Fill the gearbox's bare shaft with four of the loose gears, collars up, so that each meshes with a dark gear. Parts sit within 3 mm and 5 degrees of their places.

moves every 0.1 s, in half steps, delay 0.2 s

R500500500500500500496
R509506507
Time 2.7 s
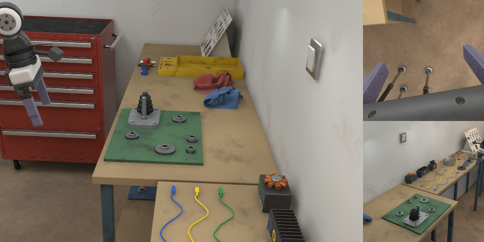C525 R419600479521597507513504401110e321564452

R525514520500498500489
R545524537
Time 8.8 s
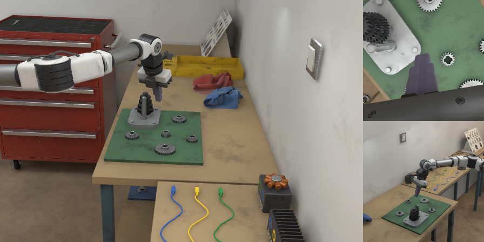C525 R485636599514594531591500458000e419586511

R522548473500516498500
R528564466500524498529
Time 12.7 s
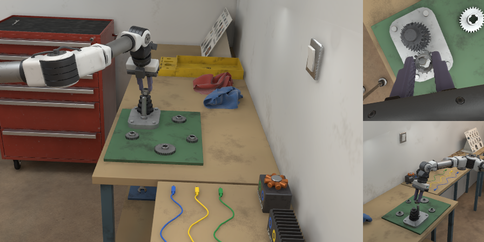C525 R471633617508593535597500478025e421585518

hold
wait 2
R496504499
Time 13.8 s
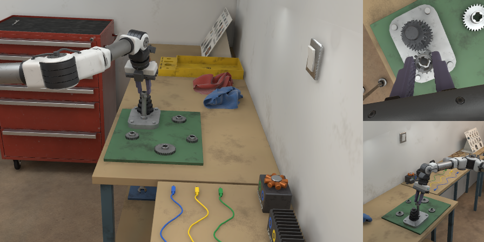C525 R470637616509593535597500477025e421586517

R500528500
R500536500
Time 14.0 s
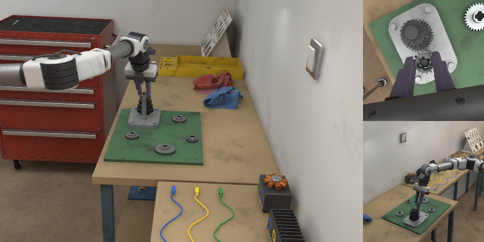C525 R470639616508593535597500478025e421587517

R500546500
R500554500
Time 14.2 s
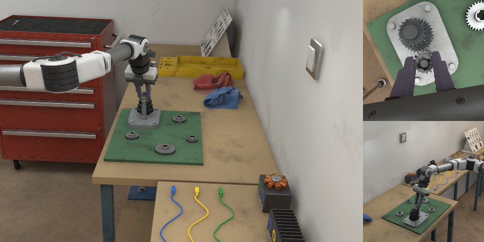C525 R470641616508593535597500478025e421589517

R500548500
R498538500
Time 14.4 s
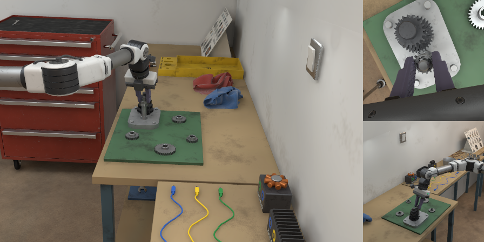C525 R470646616508593535597500477025e421591517

R500522500
R500514500
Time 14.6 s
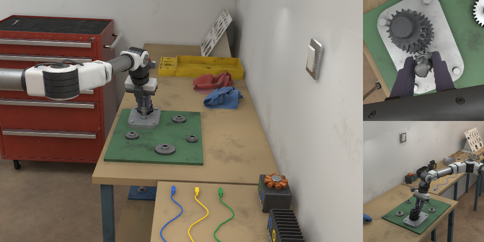C525 R470652616508593535597500477025e421594517

R500510500
R500510500
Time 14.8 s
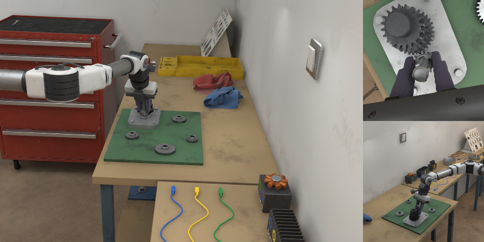C525 R470655616509593535597500477025e421595517

hold
hold
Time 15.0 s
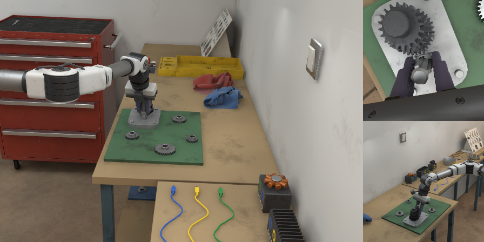C525 R470656616509593535597500477025e421596517

R500504500500500502510
R500502500
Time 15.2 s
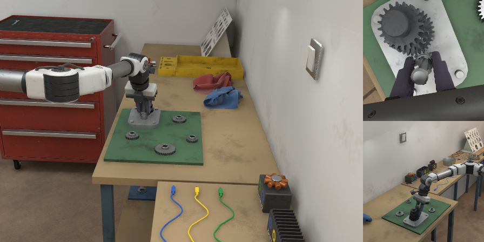C525 R470656616509593535597499477025e421596517

hold
hold
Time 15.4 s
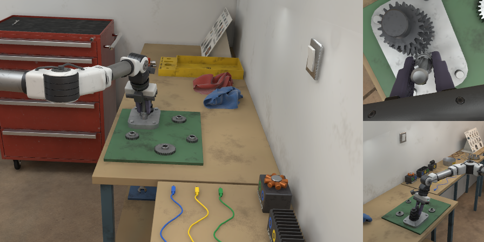C525 R470656616508593535597500477025e421596517

hold
hold
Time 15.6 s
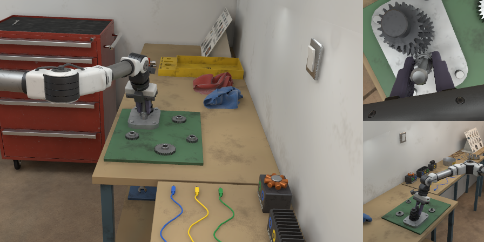C525 R470656616508593535597500477025e421596517

hold
hold
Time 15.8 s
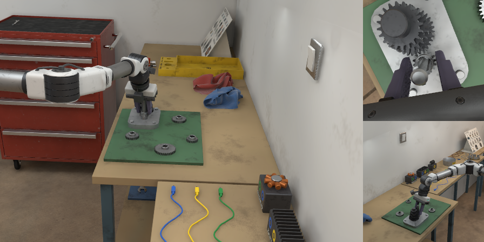C525 R470656616508593535597500477035e421596517

hold
R500478500
R500452500
R500426500
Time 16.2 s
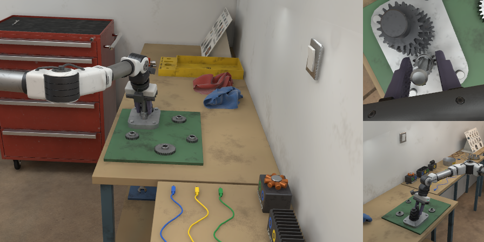C525 R470656616508593535597500477035e421596517

R502412498500502500503
R518412487500508500500
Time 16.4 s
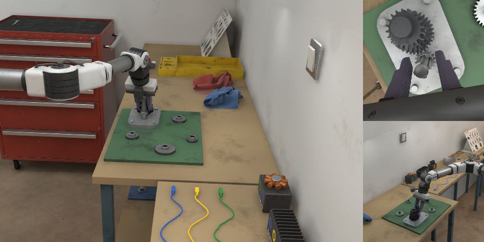C525 R470651616508593535597500477035e421594517

R536426473500514500505
R559472456498518500500
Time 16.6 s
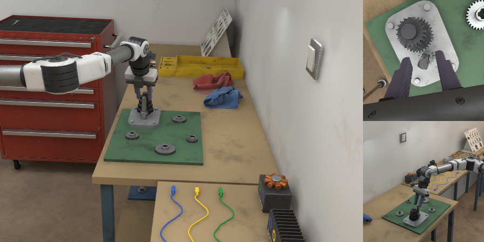C525 R470642616508593535597500477035e421589517

R573516444498522500500
R580540439500526500500
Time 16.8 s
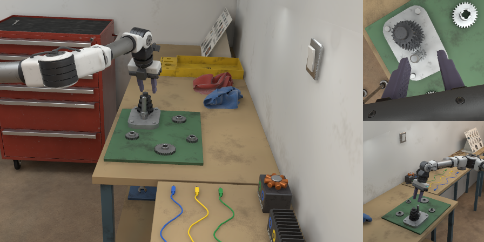C525 R475632612511593534595500470040e420585516

R580544439500528500504
R580544439500530500500
